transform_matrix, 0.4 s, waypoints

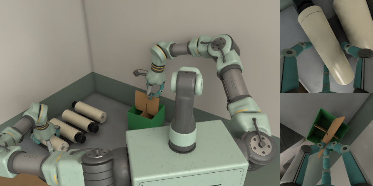R 594 -23 961, 10 16 -98, 78 -63 -2, 0, tips 0 -10 146, 7 3 145, -6 3 146. L 536 477 796, 29 3 -96, 71 -68 19, 89, tips 0 52 147, 45 -26 147, -46 -27 147. Base. Camera -463 166 1676, 83 -10 -54, -14 -99 -3
right matrix: 0.618 0.780 0.097 0.594 0.765 -0.625 0.156 -0.023 0.182 -0.022 -0.983 0.961; gripper: 0.000; thumb: 0.000 -0.010 0.146; index: 0.007 0.003 0.145; middle: -0.006 0.003 0.146
left matrix: 0.643 0.707 0.294 0.536 0.732 -0.680 0.035 0.477 0.225 0.193 -0.955 0.796; gripper: 0.089; thumb: 0.000 0.052 0.147; index: 0.045 -0.026 0.147; middle: -0.046 -0.027 0.147
base: 0.000 0.000 0.000

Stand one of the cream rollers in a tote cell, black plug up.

right matrix: 0.626 0.776 0.073 0.598 0.766 -0.630 0.125 -0.018 0.143 -0.022 -0.989 0.896; gripper: 0.007; thumb: 0.000 0.010 0.134; index: -0.002 -0.009 0.137; middle: 0.005 -0.014 0.135
left matrix: 0.642 0.708 0.294 0.536 0.733 -0.680 0.035 0.476 0.225 0.193 -0.955 0.794; gripper: 0.076; thumb: 0.000 0.046 0.147; index: 0.039 -0.023 0.147; middle: -0.039 -0.022 0.147
